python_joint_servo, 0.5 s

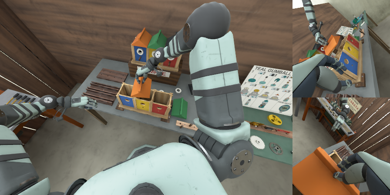R joints 133 4 -14 94 -52 -24 -46, 513 -144 1045, -10 6 -99, 42 91 2, 7, tips 13 34 105, 19 54 106, 3 54 106, -8 32 49. L joints 107 26 -4 72 -68 -40 -73, 496 194 961, 0 -34 -94, 2 94 -34, 23, tips 12 -22 105, 20 -57 106, 6 -58 106, -9 -34 55. Torso joints 799. Base. Camera 118 -24 1519, 49 -19 -85, -35 -94 0
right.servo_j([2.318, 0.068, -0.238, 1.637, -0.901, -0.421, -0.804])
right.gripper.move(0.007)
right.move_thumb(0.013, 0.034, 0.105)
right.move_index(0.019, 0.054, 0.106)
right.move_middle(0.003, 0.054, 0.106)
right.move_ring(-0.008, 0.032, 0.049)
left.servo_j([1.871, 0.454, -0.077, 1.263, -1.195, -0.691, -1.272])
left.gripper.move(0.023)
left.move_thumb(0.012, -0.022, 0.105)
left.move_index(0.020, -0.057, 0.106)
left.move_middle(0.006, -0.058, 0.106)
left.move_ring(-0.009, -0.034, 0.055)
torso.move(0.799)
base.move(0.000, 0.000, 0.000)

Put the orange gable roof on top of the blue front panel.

right.servo_j([2.188, -0.088, -0.068, 1.415, -0.734, -0.345, -0.569])
right.gripper.move(0.000)
right.move_thumb(0.015, 0.057, 0.094)
right.move_index(0.018, 0.043, 0.103)
right.move_middle(0.003, 0.045, 0.103)
left.servo_j([1.872, 0.455, -0.077, 1.264, -1.195, -0.691, -1.271])
left.gripper.move(0.024)
left.move_thumb(0.012, -0.021, 0.105)
left.move_ring(-0.009, -0.033, 0.055)
base.move(0.000, 0.000, 0.001)
